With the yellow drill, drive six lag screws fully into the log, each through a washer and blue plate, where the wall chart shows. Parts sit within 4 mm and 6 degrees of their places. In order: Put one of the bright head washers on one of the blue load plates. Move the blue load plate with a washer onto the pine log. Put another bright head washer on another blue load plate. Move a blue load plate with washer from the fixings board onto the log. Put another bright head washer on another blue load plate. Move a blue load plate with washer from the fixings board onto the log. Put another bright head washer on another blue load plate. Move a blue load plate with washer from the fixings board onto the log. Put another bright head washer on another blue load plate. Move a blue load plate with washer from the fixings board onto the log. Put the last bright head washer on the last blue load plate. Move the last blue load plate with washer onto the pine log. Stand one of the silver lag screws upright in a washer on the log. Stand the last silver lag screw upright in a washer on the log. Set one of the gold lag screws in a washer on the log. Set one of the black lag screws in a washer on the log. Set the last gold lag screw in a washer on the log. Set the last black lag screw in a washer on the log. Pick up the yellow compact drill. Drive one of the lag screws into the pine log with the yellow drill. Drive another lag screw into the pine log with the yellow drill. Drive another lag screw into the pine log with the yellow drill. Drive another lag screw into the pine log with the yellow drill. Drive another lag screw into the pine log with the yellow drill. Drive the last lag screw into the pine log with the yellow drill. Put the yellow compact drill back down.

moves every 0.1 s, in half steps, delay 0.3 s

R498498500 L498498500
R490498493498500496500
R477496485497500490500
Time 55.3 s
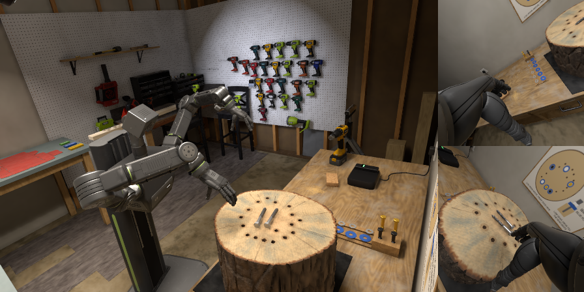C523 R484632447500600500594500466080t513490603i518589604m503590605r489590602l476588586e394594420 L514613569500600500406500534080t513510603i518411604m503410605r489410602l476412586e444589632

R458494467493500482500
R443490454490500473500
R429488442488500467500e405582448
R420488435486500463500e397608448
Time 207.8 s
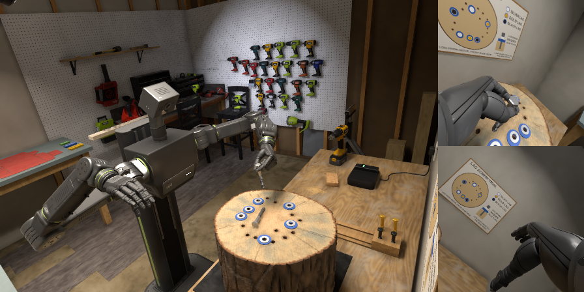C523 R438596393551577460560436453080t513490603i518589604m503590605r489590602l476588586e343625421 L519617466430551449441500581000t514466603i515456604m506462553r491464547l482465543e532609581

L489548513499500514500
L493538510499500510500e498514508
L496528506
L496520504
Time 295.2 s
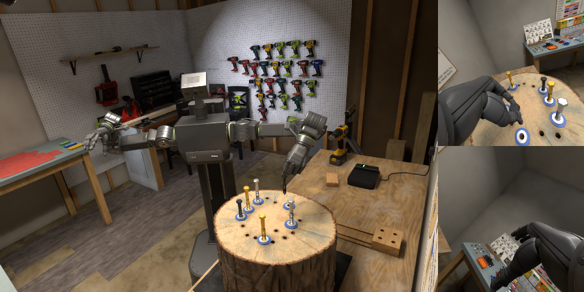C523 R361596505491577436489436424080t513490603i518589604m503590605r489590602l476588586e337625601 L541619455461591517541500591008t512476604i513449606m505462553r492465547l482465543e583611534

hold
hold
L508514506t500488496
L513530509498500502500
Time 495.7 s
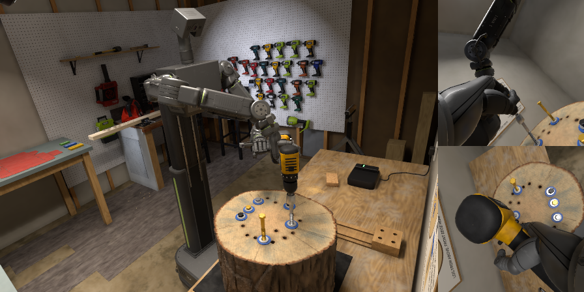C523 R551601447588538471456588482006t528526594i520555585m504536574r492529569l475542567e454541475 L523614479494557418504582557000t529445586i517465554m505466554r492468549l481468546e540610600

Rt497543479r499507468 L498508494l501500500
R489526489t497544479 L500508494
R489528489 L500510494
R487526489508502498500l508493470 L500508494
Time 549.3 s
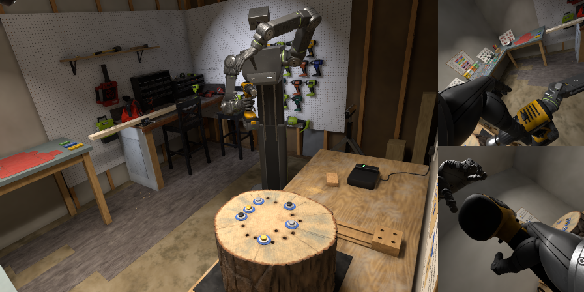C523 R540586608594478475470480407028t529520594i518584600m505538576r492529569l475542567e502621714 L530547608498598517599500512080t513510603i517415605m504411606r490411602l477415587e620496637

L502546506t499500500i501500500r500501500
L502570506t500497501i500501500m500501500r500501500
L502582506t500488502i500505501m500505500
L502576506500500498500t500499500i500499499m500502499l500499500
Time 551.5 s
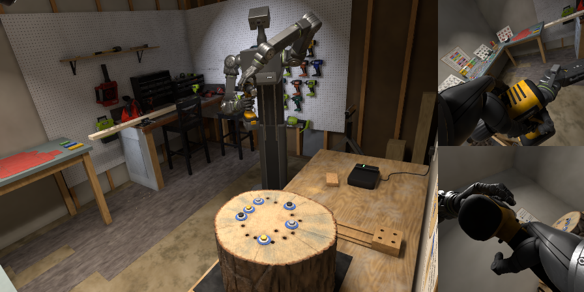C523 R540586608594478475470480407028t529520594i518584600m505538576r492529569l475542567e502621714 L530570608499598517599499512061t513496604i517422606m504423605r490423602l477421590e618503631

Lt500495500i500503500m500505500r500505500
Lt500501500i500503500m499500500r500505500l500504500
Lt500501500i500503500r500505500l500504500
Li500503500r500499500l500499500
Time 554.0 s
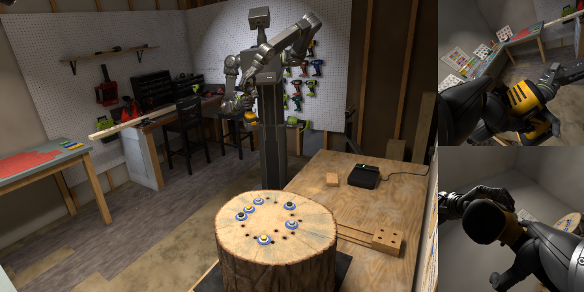C523 R539585608594479474470479407077t515491600i523609590m503553591r491539584l478552574e502620713 L530571608499598518599499512047t512489605i517430605m503429605r489431602l476432592e618503631

Rt498496500i499499502m502511503r501510505l499509502
Rt500497500i500502499m499512503r499511505l499508502
Rt506500501m497512502r498511504
Rt509504502m497513501r498512503l500504502
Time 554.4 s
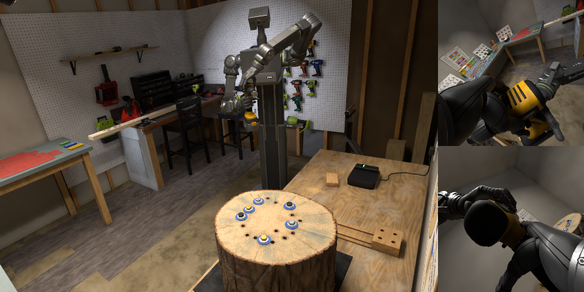C523 R540585608595480474470479407080t502487600i521608593m507566596r492551592l478562578e502620713 L530572608499598518599499512047t512489605i517430605m503429606r489431602l476432592e618504631

Rt508507503m498513500r499512503l500504502
R500500508t507507503m499512500r499513502
R489504515t504505501m499509500r499513501l499504501
R472510528502500500500t504507502m499507500r499513500l499504501e505506522
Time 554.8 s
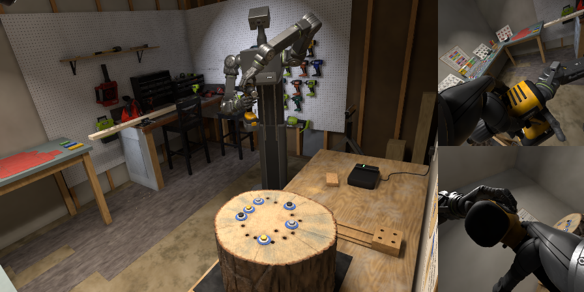C523 R540585608595480474470479407080t511489602i521610592m504582599r490565597l477569580e501620713 L530572608499598518599499512047t512489605i517430605m503429606r489431602l476432592e618504631

R449518543506498498500t503507502m500506501r499513499e486506537
R435516554512496501500t495496499r499511499l500502502
R426508560522492507500t488486494m500503501r499508499
R424496557529490514500t487483492i500500501m500502501r500506500l501500502
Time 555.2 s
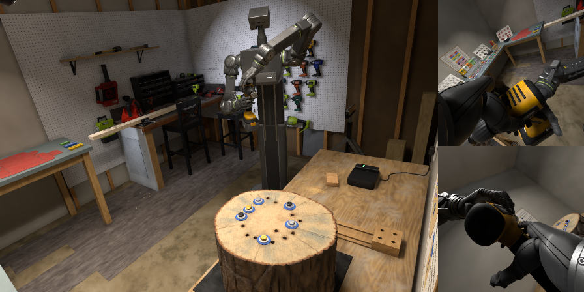C523 R537586611595480474470479407080t516495604i521610592m503592599r489579598l477573581e501621715 L530572608499598518599499512047t512489605i517430605m503429606r489431602l476432592e618504631

R426490556535488518500t490485492m500502501r500505500l500501502
R424486557535488518500m500503501r500504500 Lt503464489i500519497m501511497l500503500
R418480565529490516500t498495497m500503501r500504500l500502501
R409474573521492511500m500503501r500504500l500503501
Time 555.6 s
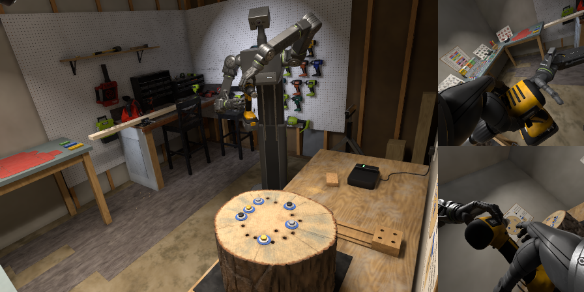C523 R523588620597490477476493403080t503481598i521610592m503596600r488591597l477575584e484616725 L530572608499598518599499512047t512489605i517430605m503429606r489431602l477432592e618504631

R405470580m500504500r500504500
R405468580m500504500r500504500l499503500
R411468575m500505499r500504499l499504500
R424472567m500504499r500504499
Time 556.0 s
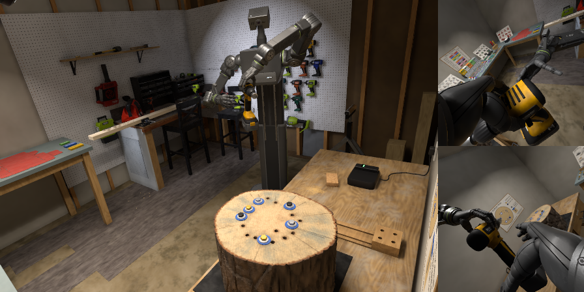C523 R508585631598501480480505402080t501476595i521610593m503601601r488596597l477578585e469607735 L530572608499598518599499512047t513489605i517430605m503429606r489432602l476433592e618504631

R439478554m500504499r500505499l500503500
R457482541m500504499l499504499
R476488525r499504499
Rm500503499r499504498l499504499
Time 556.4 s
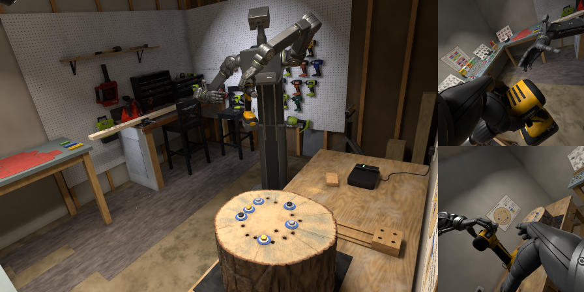C523 R494581641598501481481506402080t501476595i521610593m503606600r488602596l476582585e465603744 L530572608499598518599499512047t513489605i517430605m503429606r489432602l476433592e618504631

hold
Rr500502499l500503500
Rl500503499
Rl499503499
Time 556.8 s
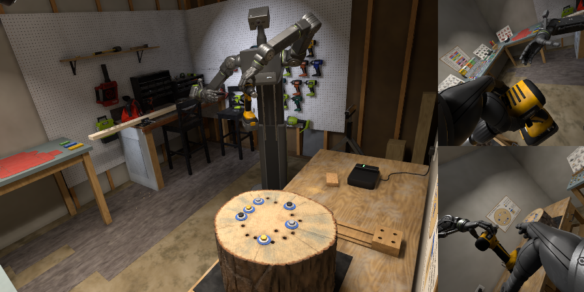C523 R490579644598501481481505402080t502476595i521610593m503610599r487606595l475586584e465602746 L530572608499598518599499512047t513489605i517430605m503429606r489432602l477433592e618504631

Rl499504498
hold
R506498504l499503498 Lt501464489l501502500
Rl499503498
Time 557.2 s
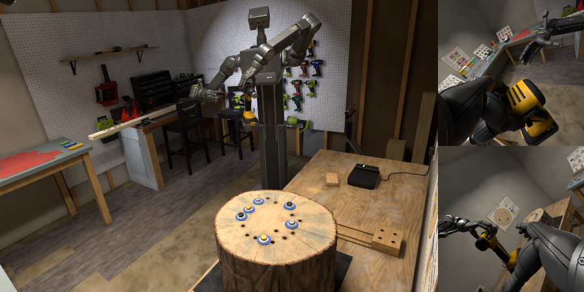C523 R490579644598501481481505402080t502476595i521610593m503610599r487607594l473591583e465602746 L530572608499598518599499512047t513489605i517430605m503429606r489432602l477433592e618504631

Rl499503498
hold
Rl500502499
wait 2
L511492515
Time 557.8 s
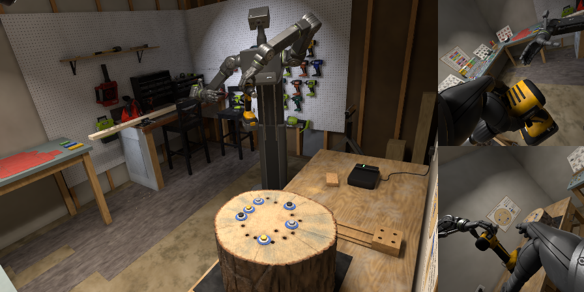C523 R490579644598501481481505402080t502476595i521610593m503610599r487607594l472595580e465602746 L530572608499598518599499512047t513489605i517430605m503429606r489432602l477433591e618504631

L524498532
L545510555
L564518572498504502500t503464489m500511498
L581526579500506500500
L591532578500510500500
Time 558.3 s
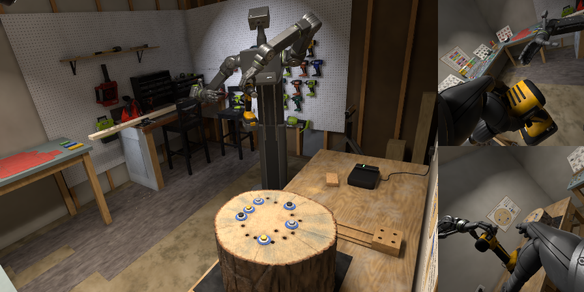C523 R490580644598501481481505402080t502476595i521610593m503610599r487607594l472597579e465602746 L531573611499598517599499513047t512489605i517430605m503429606r489431602l477432591e621502632

R504498504 L600538568500512500500
L605542558498516500500
L609544547498518500500e604546504
L612544539498522500500e620576499
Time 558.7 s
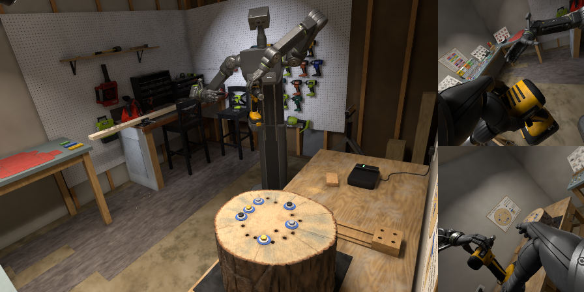C523 R491579644598501481481505402080t502476595i521610593m503610599r487607594l472597579e465602746 L544579623499599517600500509047t513489605i517430605m503429606r489432602l477433591e632501635

L616544531498524500500e632600504
L619546525498524500500e631614516
L619548521498524500500e628624532
L617548519498526500500e621634547
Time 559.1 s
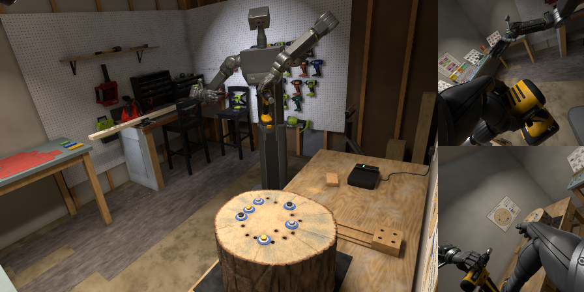C523 R490580644598501481481505402080t502476595i521610593m503610599r487607594l472597579e465602746 L561588631500599516600501499047t513489605i517430605m503429606r489432602l477433591e651511636

L615548519498526500500e610638563
L615548517498526500500e598634576
L617548517498526498500e583616585
L617548517496524498500e566596594
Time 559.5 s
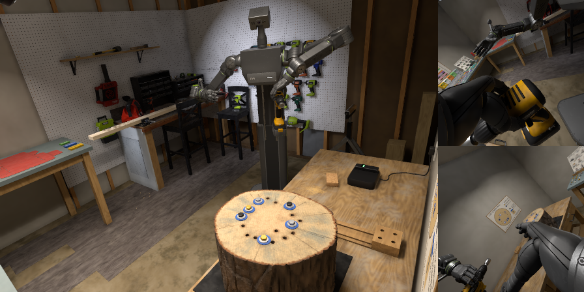C523 R491579644598501481481505402080t502476595i521610593m503610599r487607594l472597579e465602746 L581598634501599515599502485047t513489605i517430605m503429606r489432602l477433591e672533643

L617548519496524498500e555570591
Re500496498 L617548519498526498500e543544587
L617548521498526498500e535522580
L619546519498526498500e528502570
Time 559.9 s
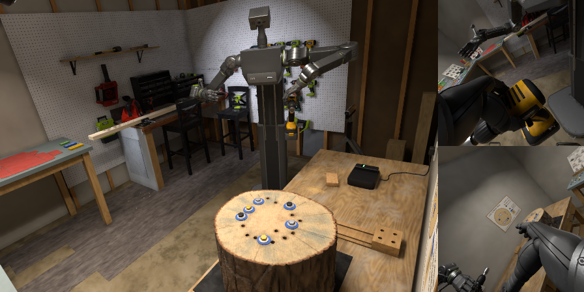C523 R491579644598501481481505402080t502476595i521610593m503610599r487607594l472597579e465602746 L600607637502599513596502471047t513489605i517430605m503430606r489432602l477433591e685551659

L617546519498526498500e522488559
L617546519498526498500e517482549
L617546519498526498500e514474539
L617544521498526500500e508476529
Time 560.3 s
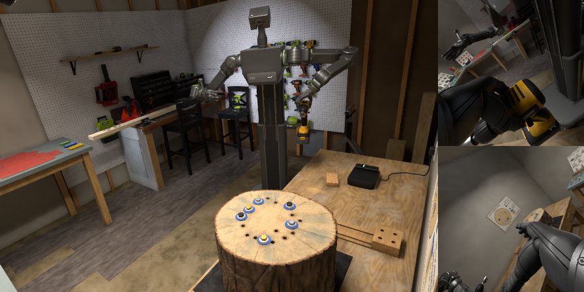C523 R491579644598501481481505402080t502476595i521610593m503610599r487607594l472597579e465602746 L619617640504599511591501458047t514489605i517430605m503430606r489432602l477433591e689553672

L617544521498526500500e509474523
L615544521498526500500e503476514
L615546521498526498500e500478506
L617546521498526498500e498482500
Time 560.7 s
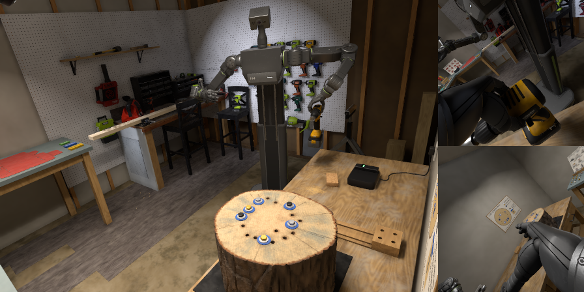C523 R491579644598501481481505402080t502476595i521610593m503610599r487607594l472597579e465602746 L638627642505599509584501445047t514489605i517430605m503430606r489432602l477433591e691549678

L615548521498526500500e497486490
L611550521498526500500
L591562518500522500500
L565576514500516498500
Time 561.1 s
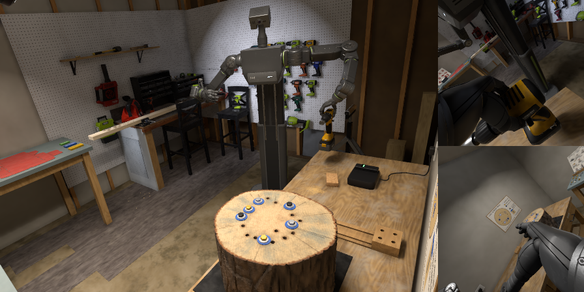C523 R491579644598501481481505402080t502476595i521610593m503610599r487607594l472597579e465602746 L658636645506600507575500434047t514489605i517430605m503429606r489432602l477433591e691547677

L537576510500510498500
L517564509
L506538506
L502514506
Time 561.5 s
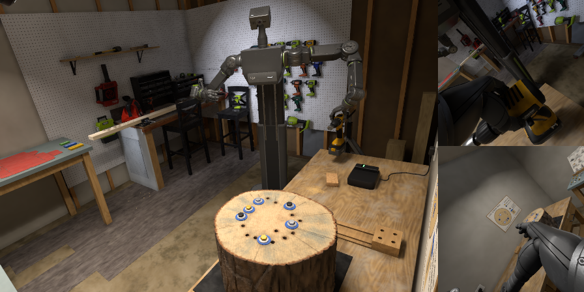C523 R491579644598501481481505402080t502476595i521610593m503610599r487607594l472597579e465602746 L672649647507600506567500426047t514489605i517430605m503430606r489432602l477433591e689549669

hold
hold
hold
hold
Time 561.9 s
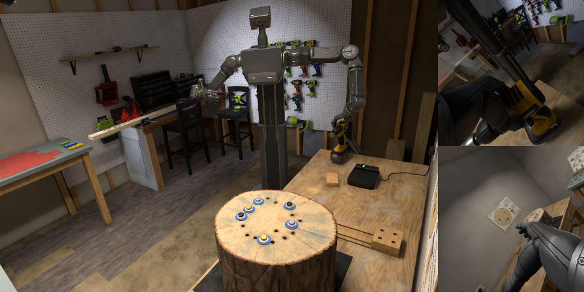C523 R491579644598501481481505402080t502476595i521610593m503610599r487607594l472597579e465602746 L673658647507600506566500425047t514489605i517430605m503430606r489432602l477433591e687552665

hold
L496500504498502504500
L496514504496504506500
L498518504496506506500
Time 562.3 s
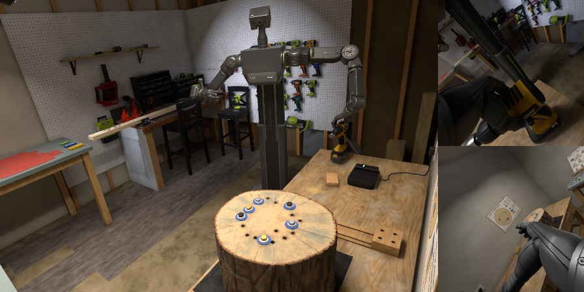C523 R491579644598501481481505402080t502476595i521610593m503610599r487607594l472597579e465602746 L674658648507600506566500425047t514489605i517430605m503430606r489432602l477433591e687552665

L500516504496506506500
L500510504496504504500
L498506504496504504500
L498504502
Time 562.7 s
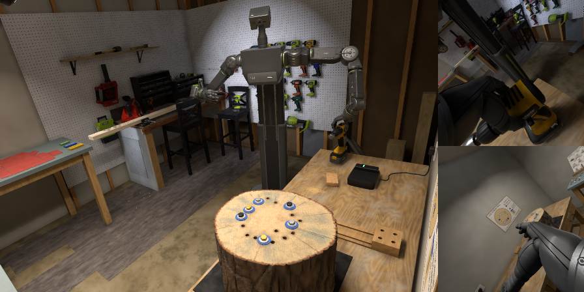C523 R491579644598501481481505402080t502476595i521610593m503610599r487607594l472597579e465602746 L673661648505600504565500424047t514489605i517430605m503430606r489432602l477433591e686553662

L498502500
hold
hold
Lt499482497i500510500m500506499r500502500l500501500
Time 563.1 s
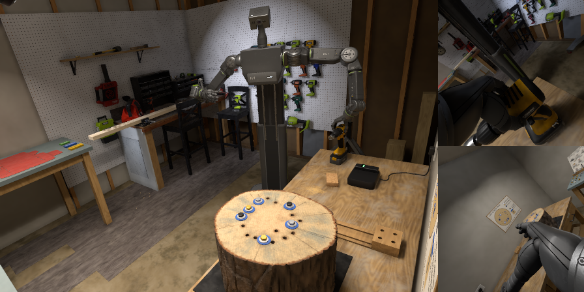C523 R491579645598501481481505402080t502476595i521610593m503610599r487607594l472597579e465602746 L674663649503600503563500422047t516489605i517429605m503429606r490432602l477433591e685555661

Lt499500500i500501500m500501500r500501500l499500500
Lt500501500i500499500m500499500r500499500l500499500
Lt499502500i500499500m500499500r500498500l500498500
Lt499502500i500499500m500498500r500497500l500497500
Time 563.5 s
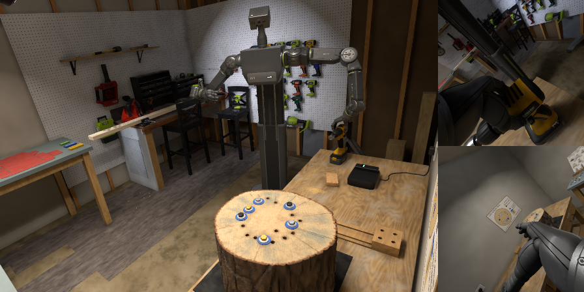C523 R491579644598501481481505402080t502476595i521610593m503610599r487607594l472597579e465602746 L674663649503600503562500422047t517488605i518428605m503429606r490432602l478433591e685555661

Lt499503500i500499500m500498500r500497500l500497500
Lt498510499i499493500m500492499r500492500l500491499
Lt497513499i499490500m500486499r500489500l500488497
Lt497514499i499487498m500486499r500488500l499487496
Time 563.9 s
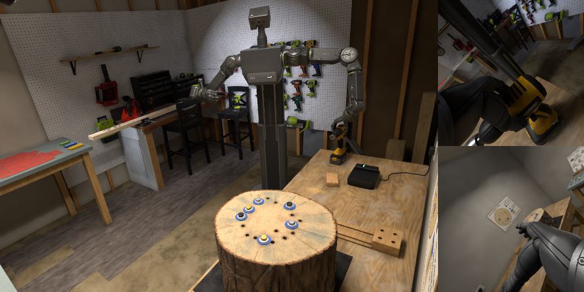C523 R491579644598501481481505402080t502476595i521610593m503610599r487607594l472597579e465602746 L673663648503600502562500422052t517491605i518425605m503426606r490430602l477431591e685555661

Lt498509500i500493499m500493500
Li500498500m500500499r500495500
Li500503501m500503500
hold
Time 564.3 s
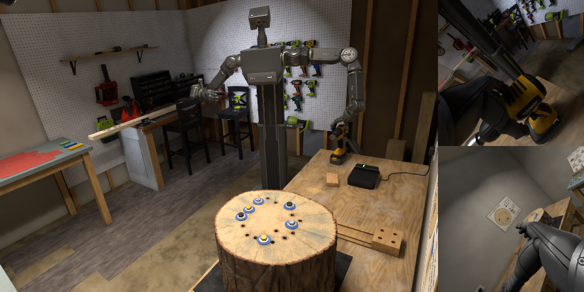C523 R491579644598501481481505402080t502476595i521610593m503610599r487607594l472597579e465602746 L673663648503600502563500422080t514505604i517413604m503412605r489417602l477417588e685555661

hold
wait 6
L500490502
L500474502
L500452504
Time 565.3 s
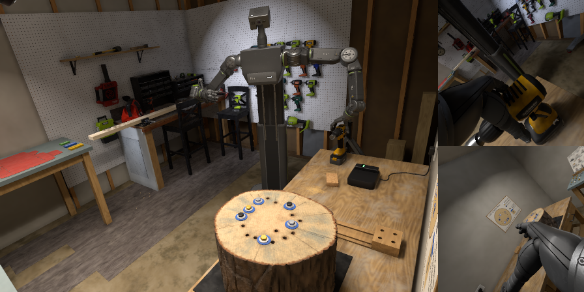C523 R491579644598501481481505402080t502476595i521610593m503610599r487607594l472597579e465602746 L673663648503600502563500422080t513507604i517414605m503414605r489414602l476415587e685555661

L500430506
L503412512
L509400521
L514400533
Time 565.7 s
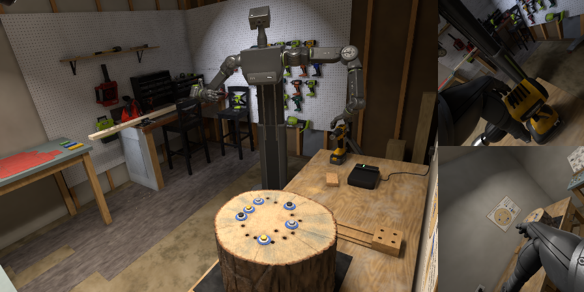C523 R491579644598501481481505402080t502476595i521610593m503610599r487607594l472597579e465602746 L673657648503600502563500422080t513507604i517414605m503414605r489414602l476415587e688551666

L518410541e515446577
L517426543e506442559
L514444537e500448536
L510462527e497460518
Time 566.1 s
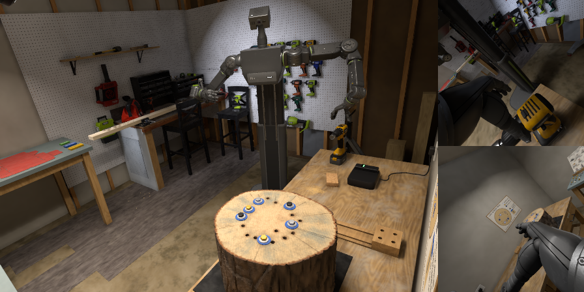C523 R491579644598501481481505402080t502476595i521610593m503610599r487607594l472597579e465602746 L675641652503600502563499422080t513507604i517414605m503414605r489414602l476415587e691543680

hold
hold
hold
hold
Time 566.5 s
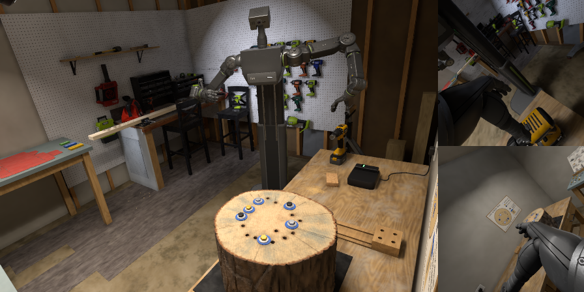C523 R491579644598501481481505402080t502476595i521610593m503610599r487607594l472597579e465602746 L677634657503600502563499422080t513507604i517414605m503414605r489414602l476415587e691535685

hold
hold
hold
L498500500
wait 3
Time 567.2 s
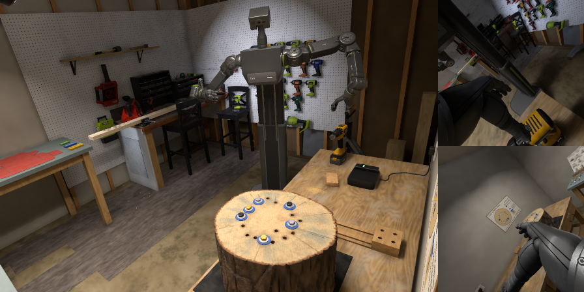C523 R491579644598501481481505402080t502476595i521610593m503610599r487607594l472597579e465602746 L677633657503600502563500422080t513507604i517414605m503414605r489414602l476415587e691535684

hold
hold
hold
hold
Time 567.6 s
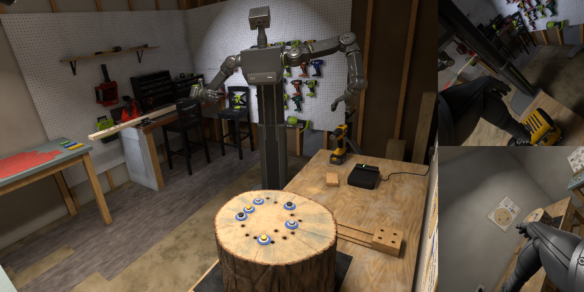C523 R491579644598501481481505402080t502476595i521610593m503610599r487607594l472597579e465602746 L677634657503600502563500422080t513507604i517414605m503414605r489414602l476415587e691535684

hold
hold
hold
hold
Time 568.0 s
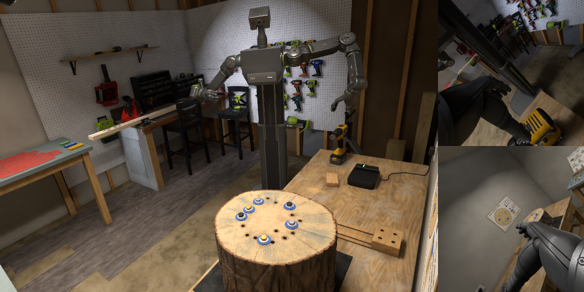C523 R491579644598501481481505402080t502476595i521610593m503610599r487607594l472597579e465602746 L677634657503600502563500422080t513507604i517414605m503414605r489414602l476415587e691535684

done
